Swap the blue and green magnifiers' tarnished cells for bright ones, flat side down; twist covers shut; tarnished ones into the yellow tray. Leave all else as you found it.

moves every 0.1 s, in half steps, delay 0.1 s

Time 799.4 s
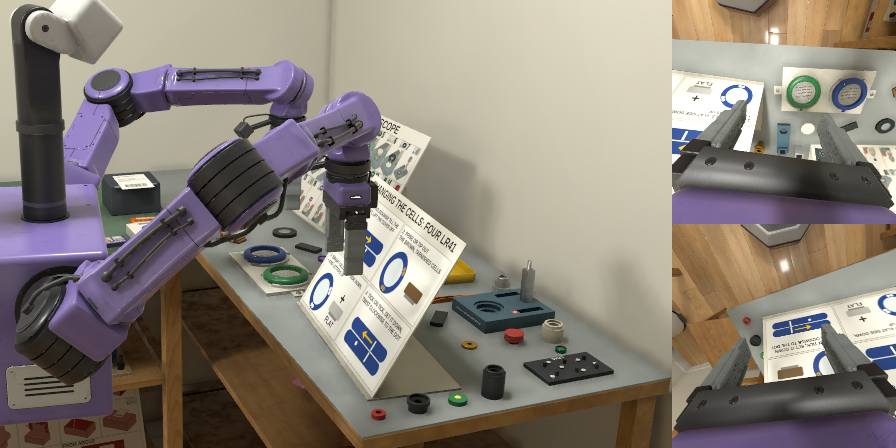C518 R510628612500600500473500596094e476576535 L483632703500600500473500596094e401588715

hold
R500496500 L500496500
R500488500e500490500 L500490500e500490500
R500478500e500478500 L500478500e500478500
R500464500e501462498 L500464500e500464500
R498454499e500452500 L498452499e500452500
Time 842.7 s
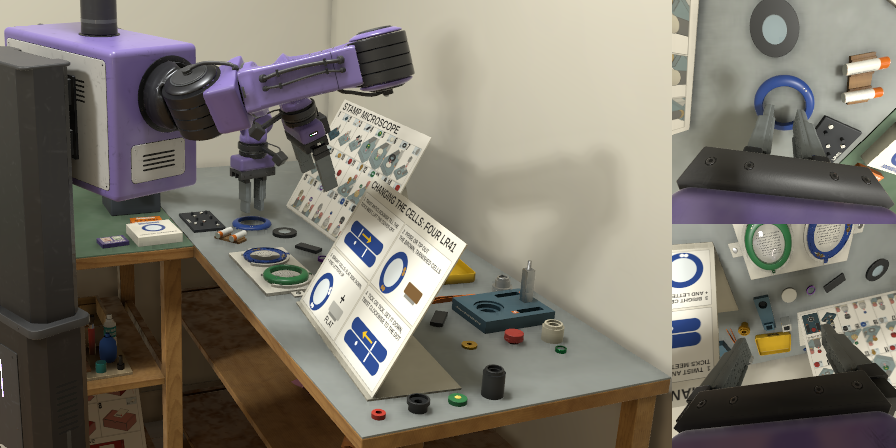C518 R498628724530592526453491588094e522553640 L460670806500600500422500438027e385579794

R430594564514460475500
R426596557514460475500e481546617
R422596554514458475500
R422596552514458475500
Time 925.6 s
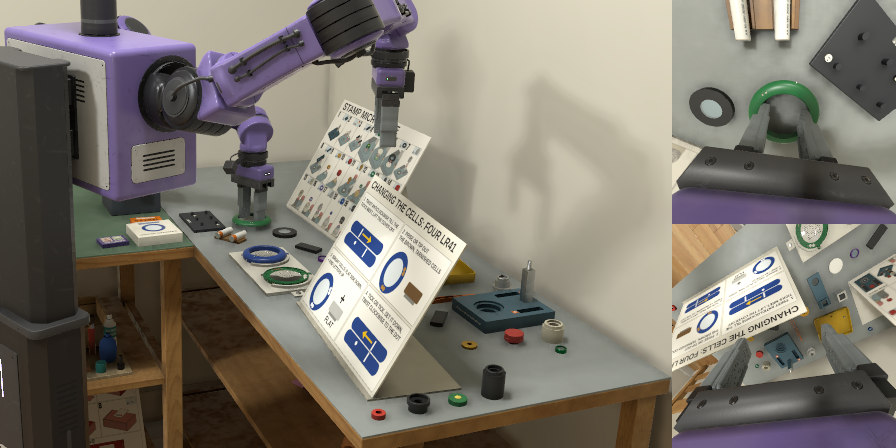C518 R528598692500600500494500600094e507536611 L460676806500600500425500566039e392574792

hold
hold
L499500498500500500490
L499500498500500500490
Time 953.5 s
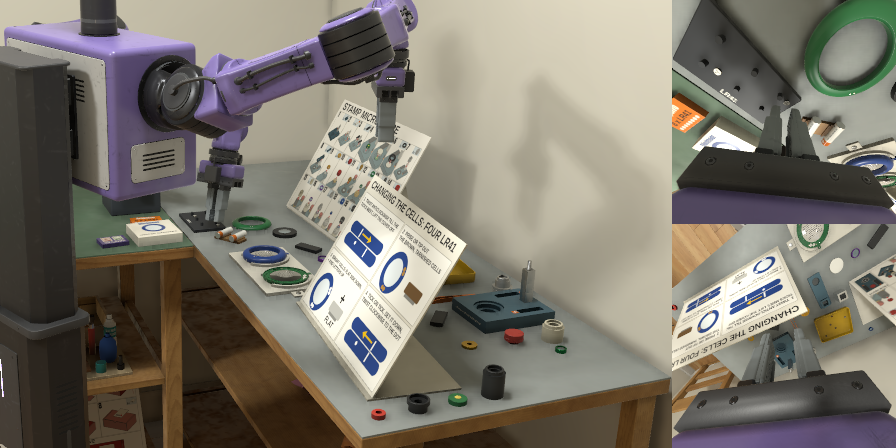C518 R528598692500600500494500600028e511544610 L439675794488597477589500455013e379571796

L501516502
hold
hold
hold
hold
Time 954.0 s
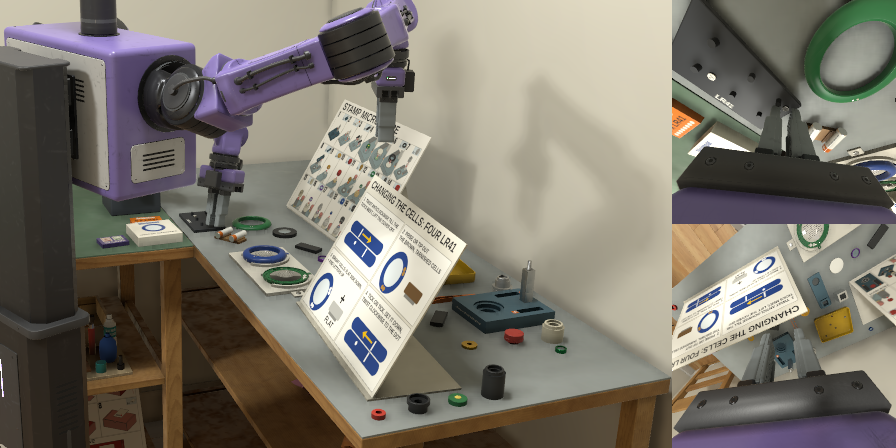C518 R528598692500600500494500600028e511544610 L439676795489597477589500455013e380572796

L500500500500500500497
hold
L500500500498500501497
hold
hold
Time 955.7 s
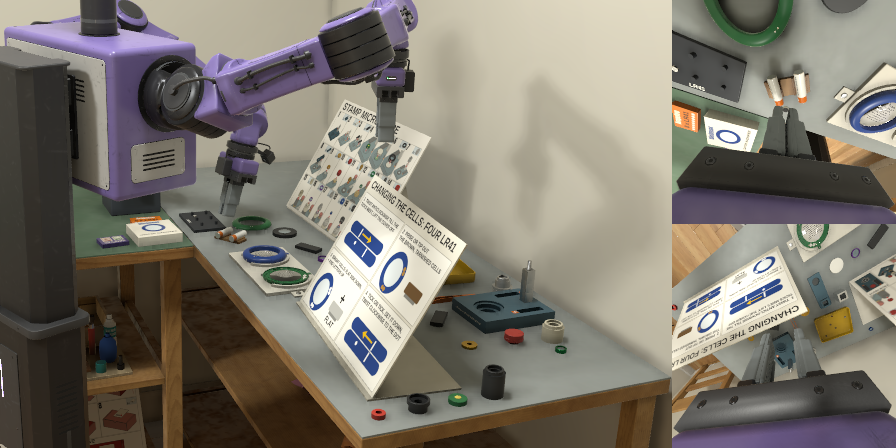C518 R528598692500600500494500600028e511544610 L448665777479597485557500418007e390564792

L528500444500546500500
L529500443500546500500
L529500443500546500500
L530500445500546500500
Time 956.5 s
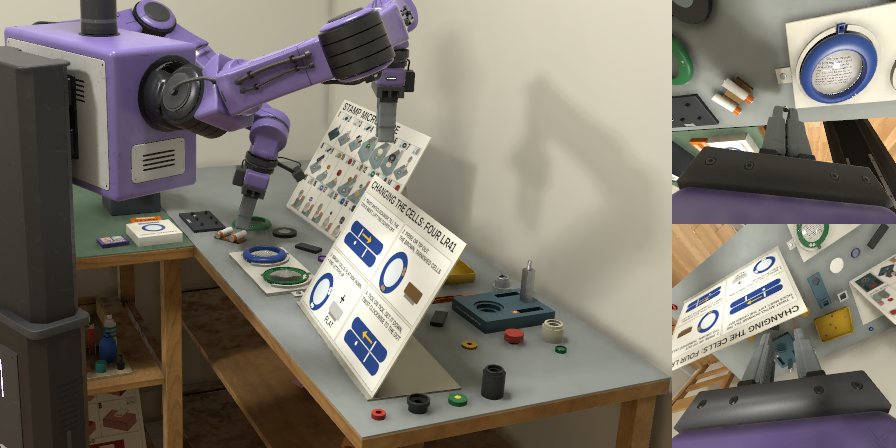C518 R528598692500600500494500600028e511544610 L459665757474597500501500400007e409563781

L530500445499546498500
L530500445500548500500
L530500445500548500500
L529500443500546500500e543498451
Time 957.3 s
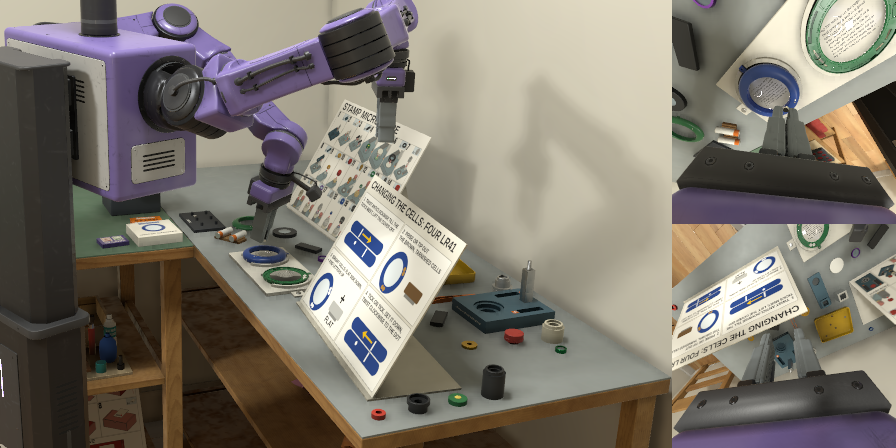C518 R528598692500600500494500600028e511544610 L470664738478597514448500415007e423563765

L530506445500546500500
L528524450499542498500
L523540459499534498500
L514538475499520498500
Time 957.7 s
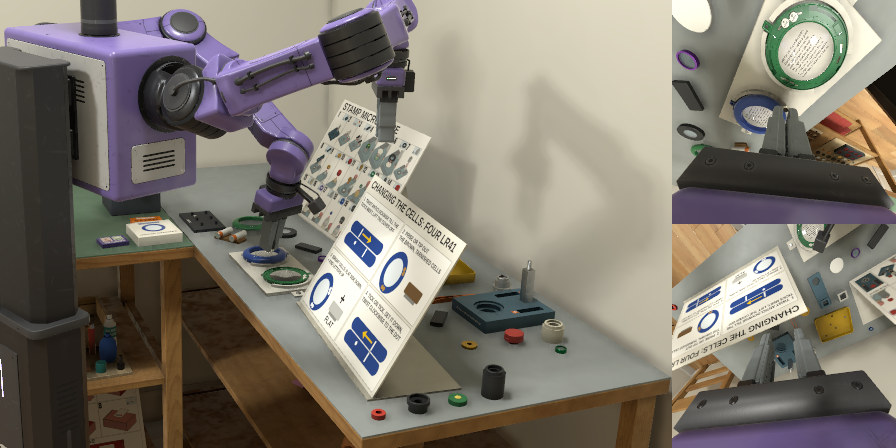C518 R528598692500600500494500600028e511544610 L475668729482597519428500431007e428567758

hold
hold
L500500500
L500500500500500500500
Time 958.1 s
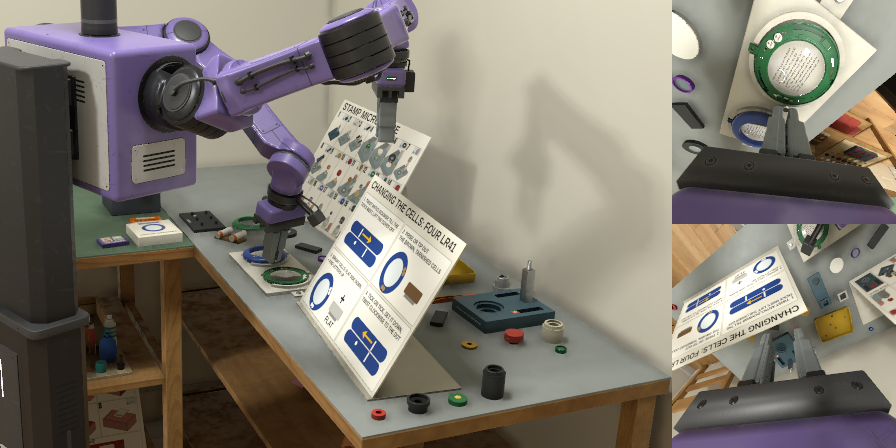C518 R528598692500600500494500600028e511544610 L476671728483597519425500434007e429569756

hold
L500500500
hold
L500506500
L500514500e499514503
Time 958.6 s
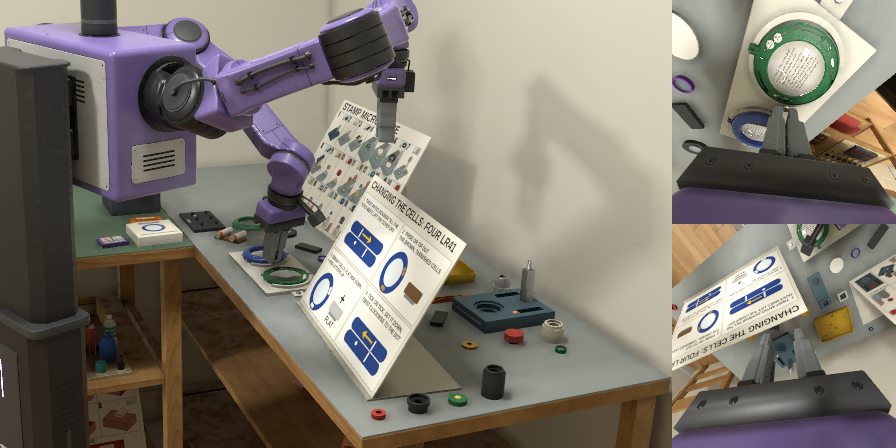C518 R528598692500600500494500600028e511544610 L476671728483597519425500434007e429569756

L500518500e501522502
L500518500e497524508
hold
hold
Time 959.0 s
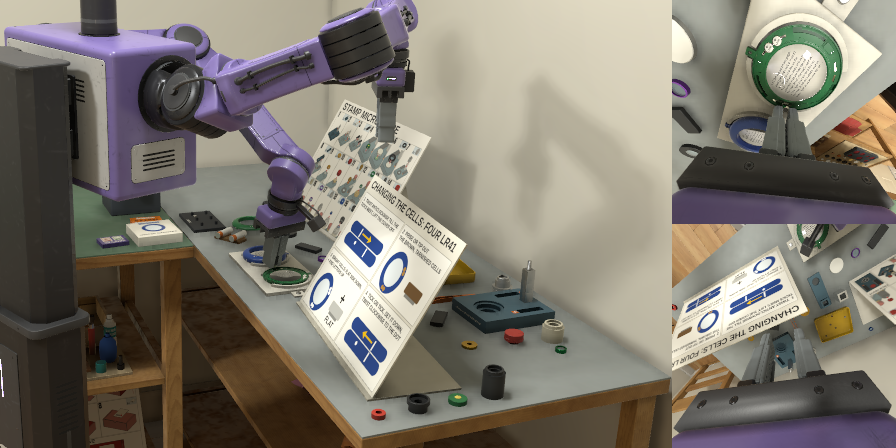C518 R528598692500600500494500600028e511544610 L476674728483597519425500434007e429572756

hold
hold
L500500500500500500506
hold
hold
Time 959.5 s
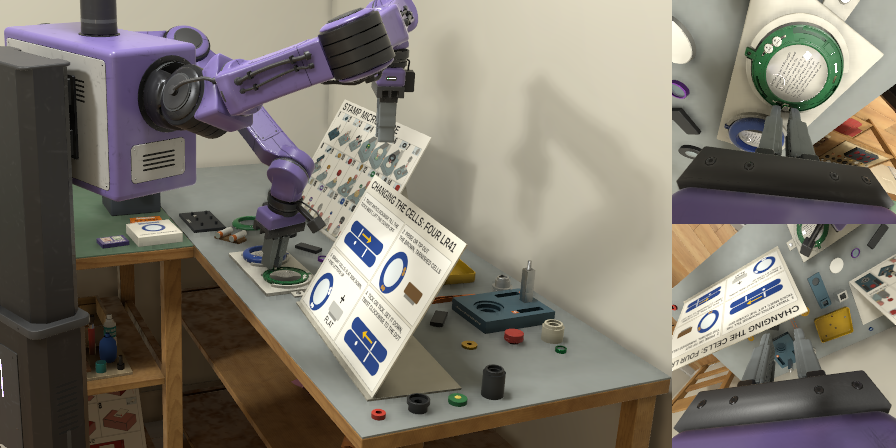C518 R528598692500600500494500600028e511544610 L476674728483597519425500434013e428573757

hold
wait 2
L500468500
L496442506
L478438537500502500500
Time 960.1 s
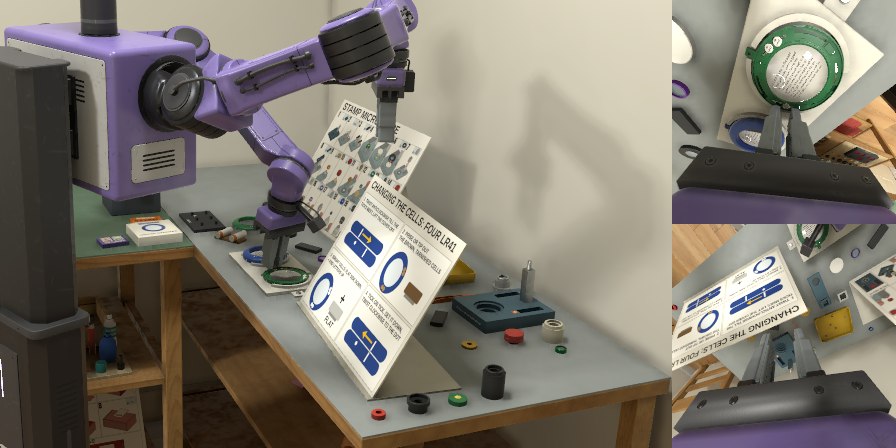C518 R528598692500600500494500600028e511544610 L476671728483597519425500434013e428570758

L457460571500504500500
L442482598
L437494608499504503500
L434500612499506503500
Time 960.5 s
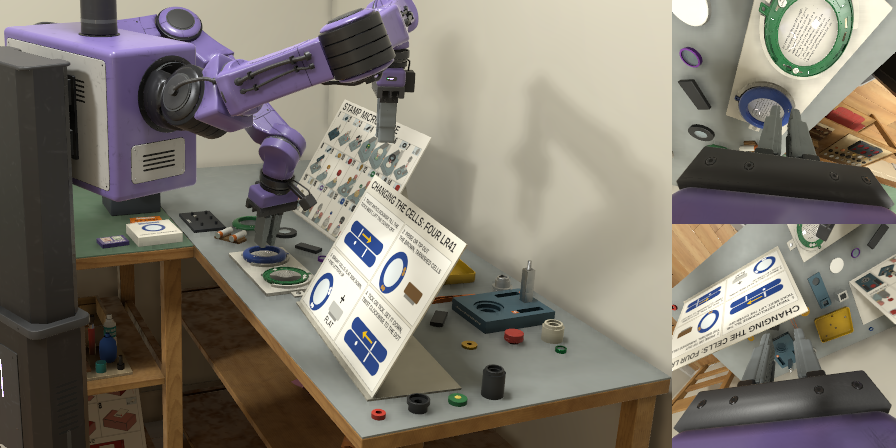C518 R528598692500600500494500600028e511544610 L469664740484597520424501435013e420562769

L433500610501506502500
L433500610501506502500
L433498610
L433500610500504500500
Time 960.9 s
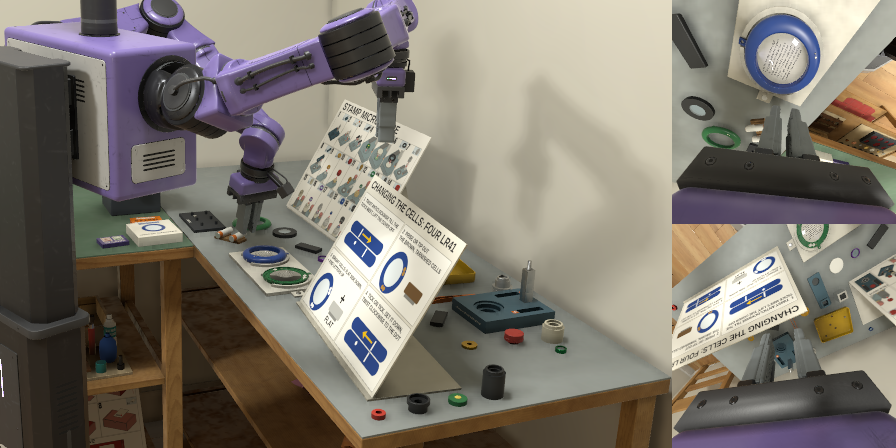C518 R528598692500600500494500600028e511544610 L458665759484597520422500438013e407558781

L433500610500504500500
L433500610500506500500
L435500609
L433500610501504502500
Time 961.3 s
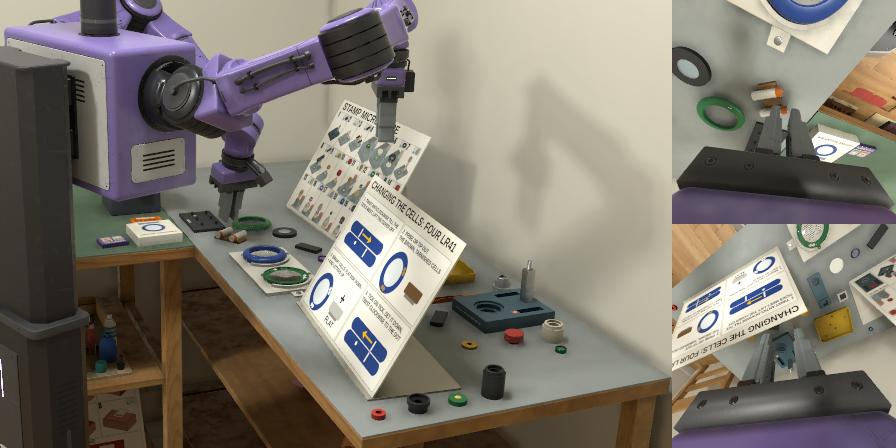C518 R528598692500600500494500600028e511544610 L446664778485597520420500440013e393555789

L435500609501506502500
L434500612
L436500611500506500500
L435504609
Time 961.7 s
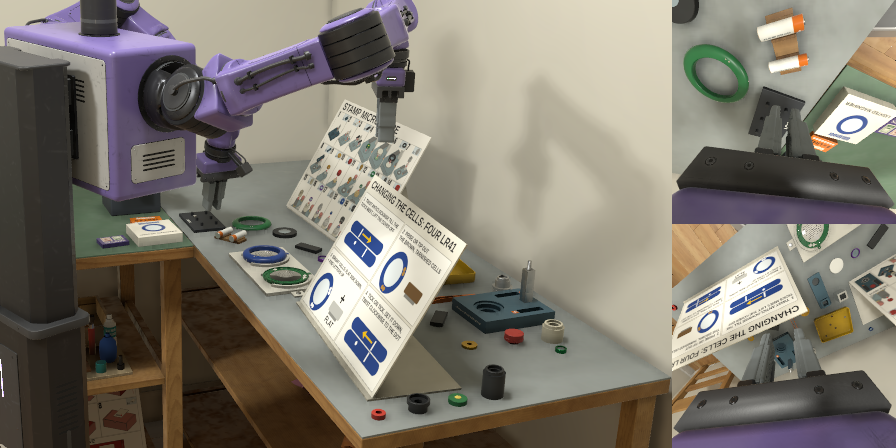C518 R528598692500600500494500600028e511544610 L435665797485597521418500442013e380554793

L439512601502504499500
L451532579
L469550553
L484544525501502502500
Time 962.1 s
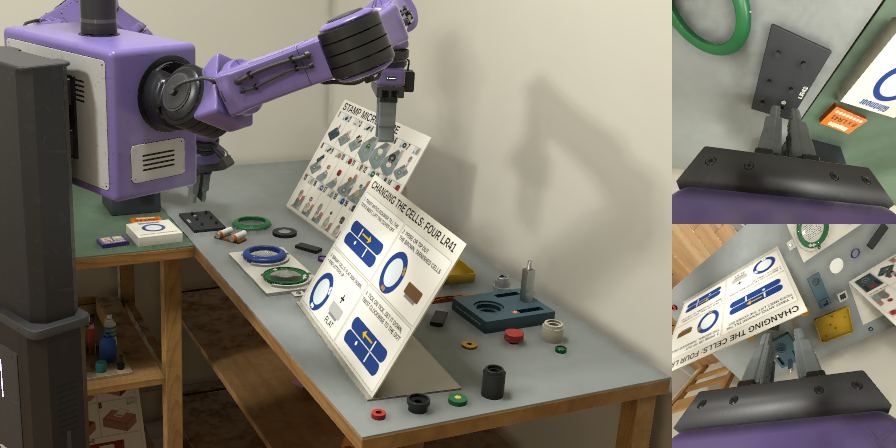C518 R528598692500600500494500600028e511544610 L425668813486597521417500444013e373557795

hold
L499506503
hold
hold
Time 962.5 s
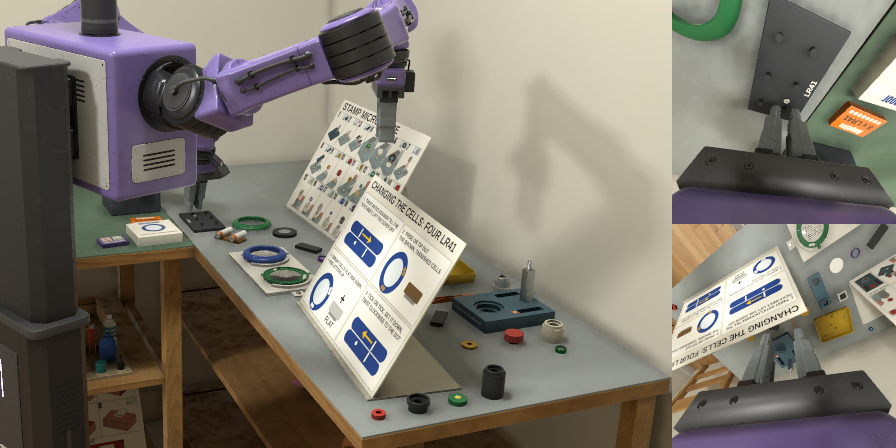C518 R528598692500600500494500600028e511544610 L424672815485597521417499445013e374559796

L500500500500510500500
L502500499500518500500
L502500499500516500500
hold
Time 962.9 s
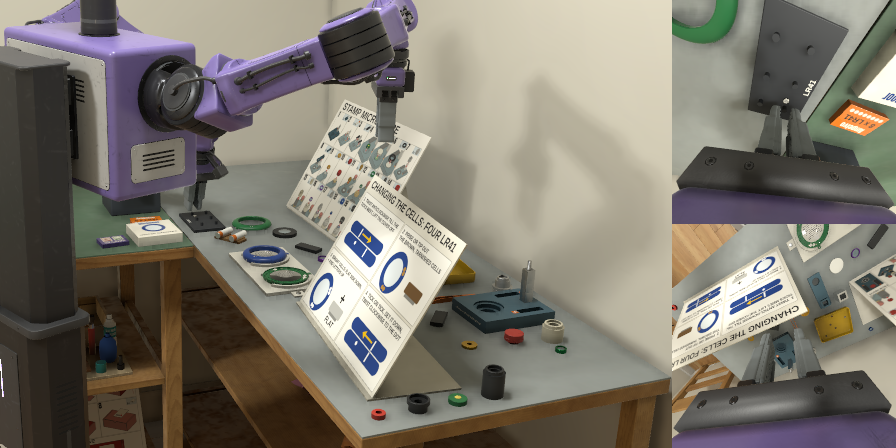C518 R528598692500600500494500600028e511544610 L424672815487597522413500450013e373559796

hold
hold
L500508500
L500518500
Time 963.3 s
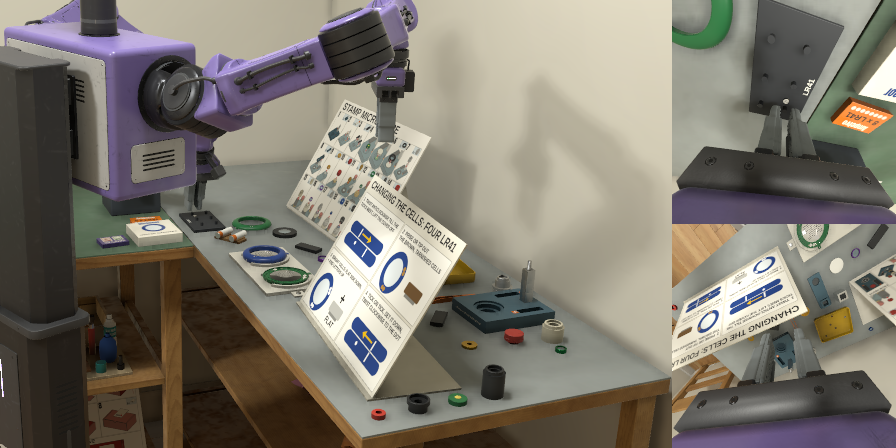C518 R528598692500600500494500600028e511544610 L424673815487597523412500452013e373559796

L500524500
L500522500
hold
L500506500
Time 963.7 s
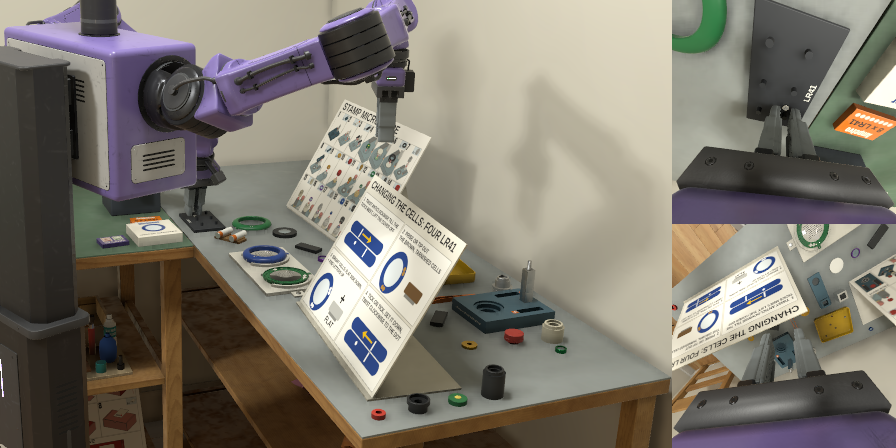C518 R528598692500600500494500600028e511544610 L424676815487597523412499452013e375561796

L500502500
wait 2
L500502500500502500497
hold
L500502500500500500497
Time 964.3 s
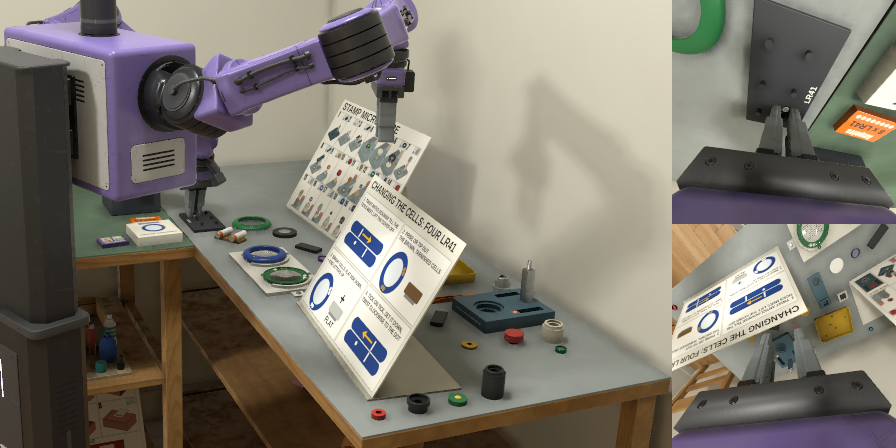C518 R528598692500600500494500600028e511544610 L424676815487597523412500452010e375561796

hold
hold
hold
L504464494
L511430483
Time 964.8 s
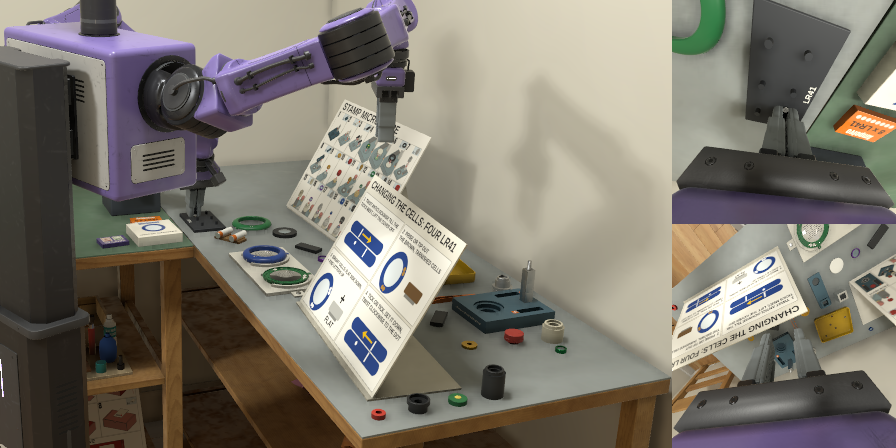C518 R528598692500600500494500600028e511544610 L424676815487597523412500452007e375561796

L531422452
L548446419500502500500
L564474395
L573490386
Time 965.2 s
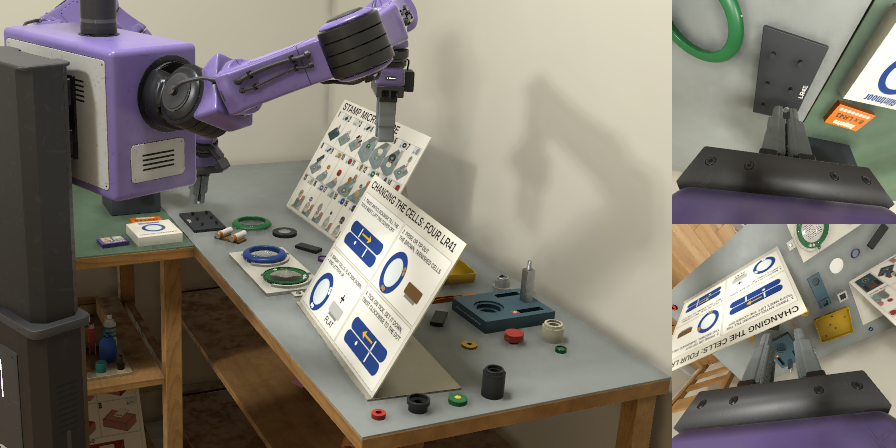C518 R528598692500600500494500600028e511544610 L430665806488597523412500453007e377554794

L575498383
L575500383
L573500384
L572500382
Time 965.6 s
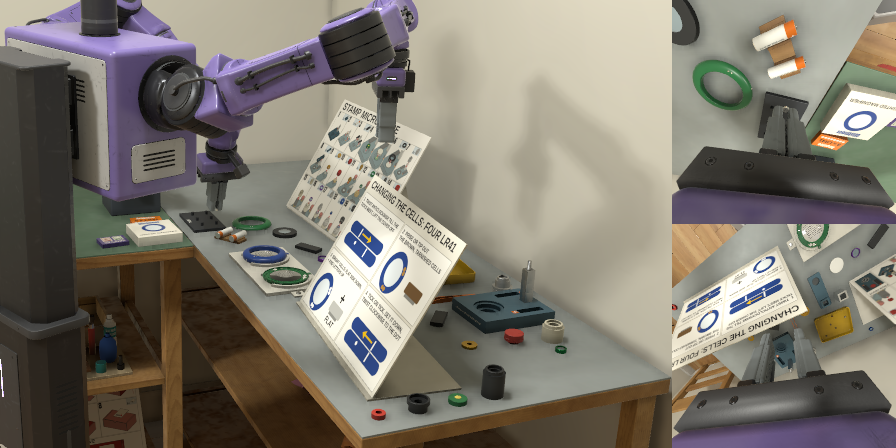C518 R528598692500600500494500600028e511544610 L443665786487596523412500453007e392554789

L572500382
L572500382
L575500383499502498500
L575500383
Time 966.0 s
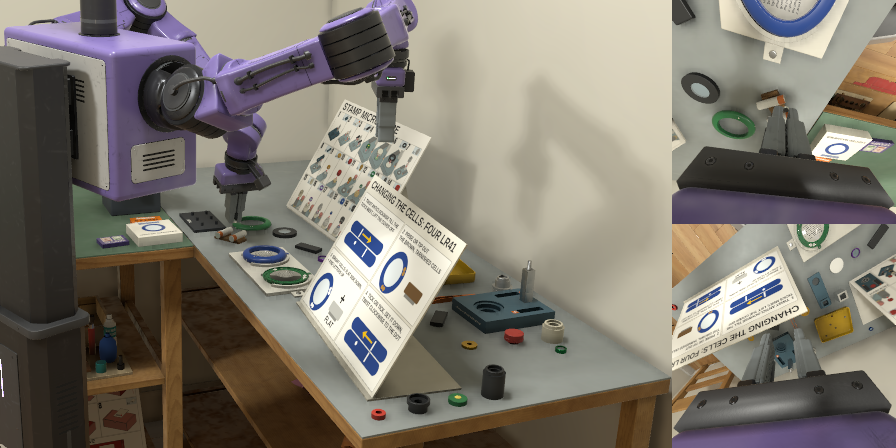C518 R528598692500600500494500600028e511544610 L455665766487596523412500453007e407557781

L573500384
L573500384
L572500382e571524419
L572504386
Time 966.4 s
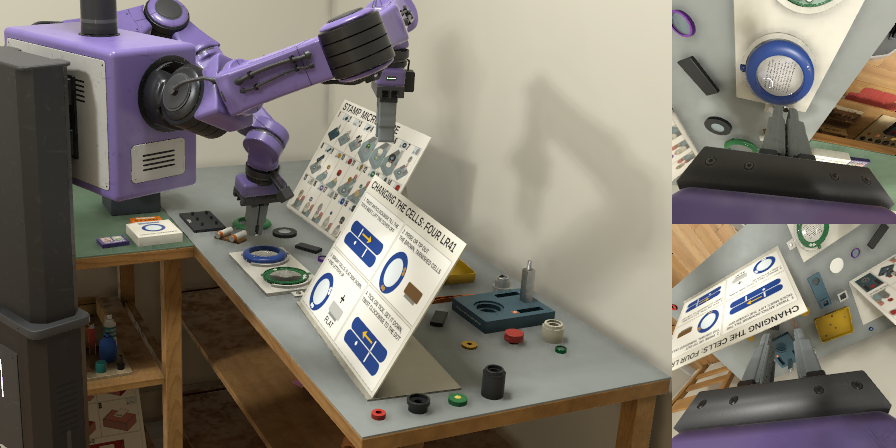C518 R528598692500600500494500600028e511544610 L466665749488596523411500454007e417561772

L559524404
L543542429
L523540461499502498500
hold
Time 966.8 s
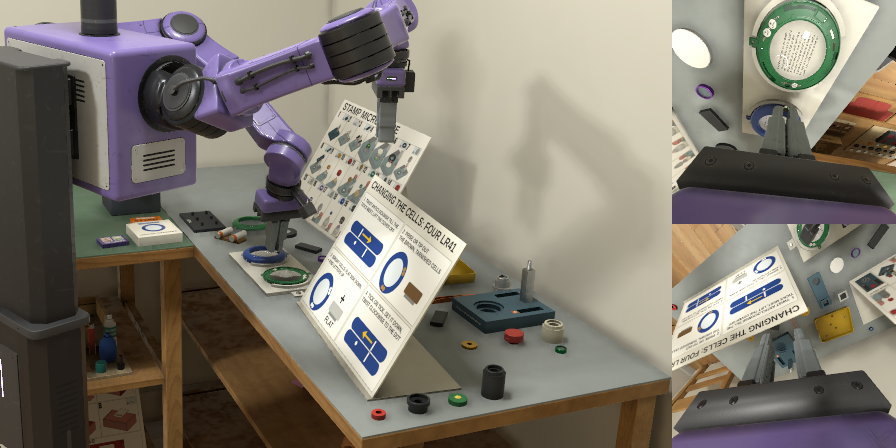C518 R528598692500600500494500600028e511544610 L477668731488596523411500453007e427567758

hold
hold
hold
L500506500
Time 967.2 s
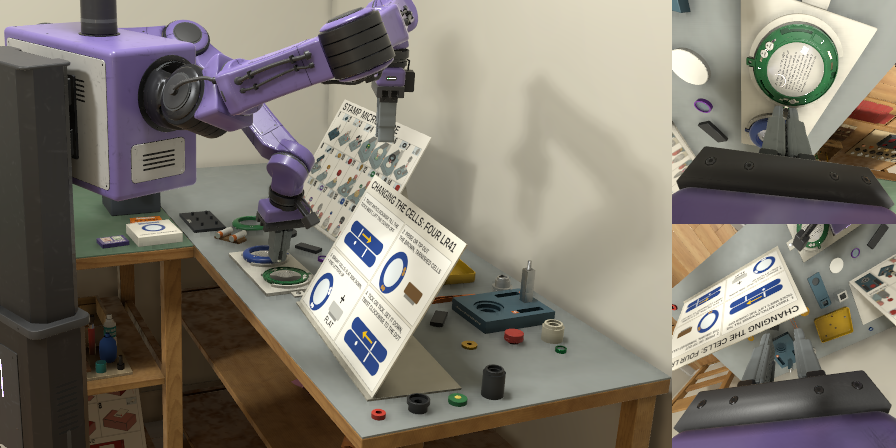C518 R528598692500600500494500600028e511544610 L478671729488597523411500454007e428570756

L501514502
L501520502
L500518500
L498512501e500516504
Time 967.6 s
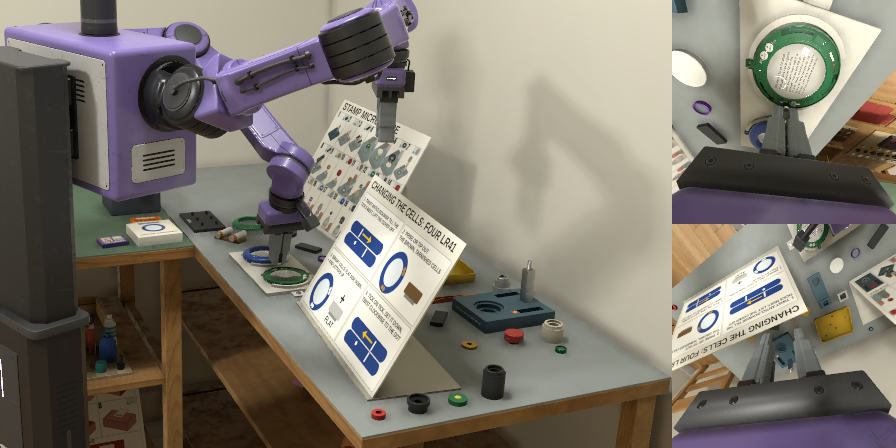C518 R528598692500600500494500600028e511544610 L479673729489597523411500454007e429572756

hold
hold
hold
hold
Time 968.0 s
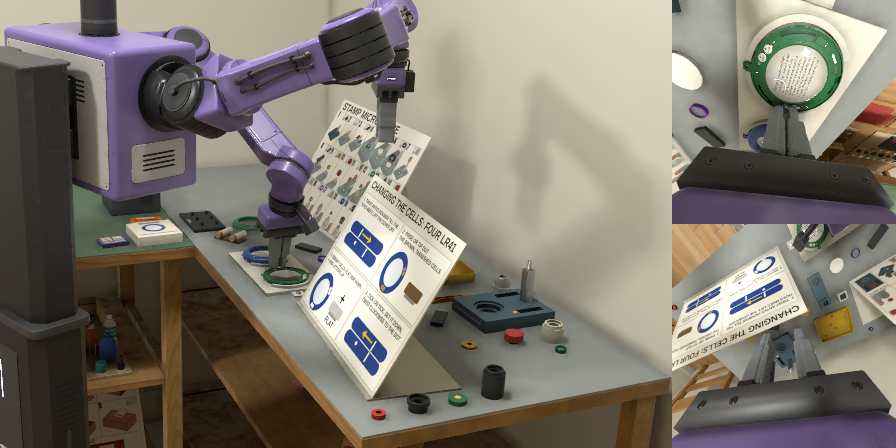C518 R528598692500600500494500600028e511544610 L479674730489597523411500454007e428573757

hold
L501500497
hold
hold
hold
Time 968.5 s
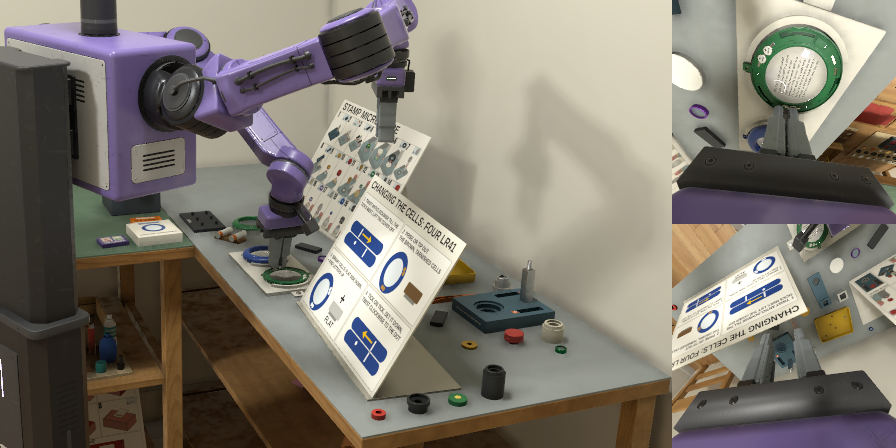C518 R528598692500600500494500600028e511544610 L479674729489597523411500454007e428573756

hold
L499500503
hold
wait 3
L500500500500500500506
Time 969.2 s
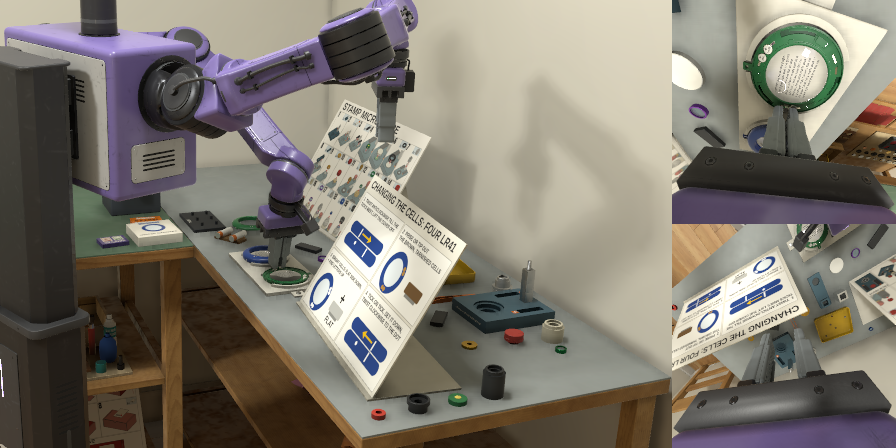C518 R528598692500600500494500600028e511544610 L479674730489597523411500454007e428573757

hold
hold
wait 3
L500468500
L498440507498500501513
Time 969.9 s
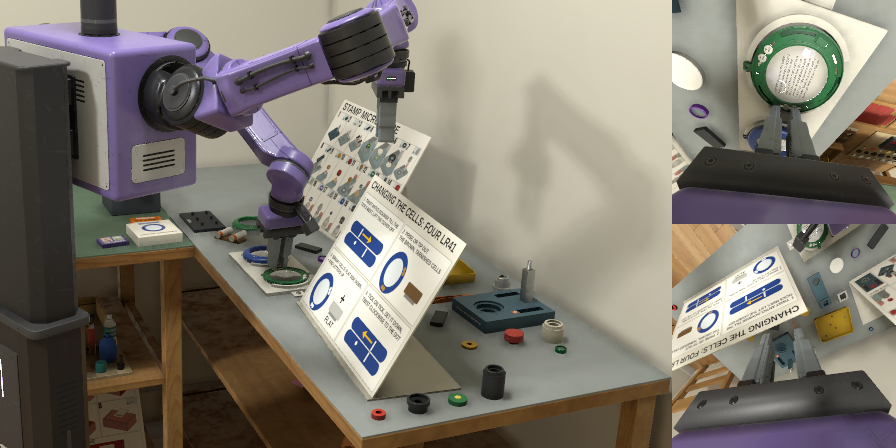C518 R528598692500600500494500600028e511544610 L479674730489597523411500454013e428573757

L490438540496500500500
L479460579493500498500
L473484607490500497500
L471494619490500495500
